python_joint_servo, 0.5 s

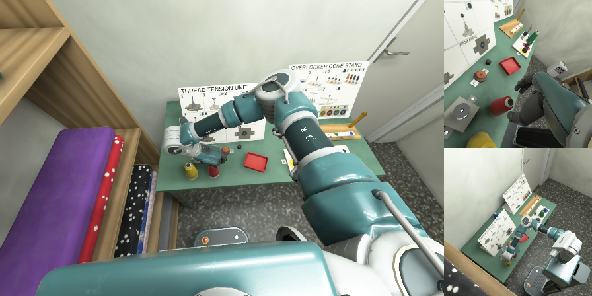R joints 80 3 -118 92 -99 100 4, 413 10 142, 0 0 -100, -1 -100 0, 52, tips 14 13 125, 24 80 126, 6 80 126, -10 40 66, -21 39 59. Torso joints 833. Base. Head -5 60. Camera 120 -7 758, 49 -4 -87, -9 -100 0
arm.servo_j([1.404, 0.058, -2.052, 1.602, -1.733, 1.743, 0.064])
arm.gripper.move(0.052)
arm.move_thumb(0.014, 0.013, 0.125)
arm.move_index(0.024, 0.080, 0.126)
arm.move_middle(0.006, 0.080, 0.126)
arm.move_ring(-0.010, 0.040, 0.066)
arm.move_little(-0.021, 0.039, 0.059)
torso.move(0.833)
base.move(0.000, 0.000, 0.000)
head.move(-0.087, 1.049)

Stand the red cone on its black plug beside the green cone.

arm.servo_j([1.319, 0.034, -2.101, 1.502, -1.793, 1.672, 0.044])
arm.gripper.move(0.046)
arm.move_thumb(0.015, 0.015, 0.125)
arm.move_index(0.024, 0.078, 0.126)
arm.move_middle(0.006, 0.078, 0.125)
arm.move_little(-0.022, 0.039, 0.060)
head.move(-0.086, 1.047)
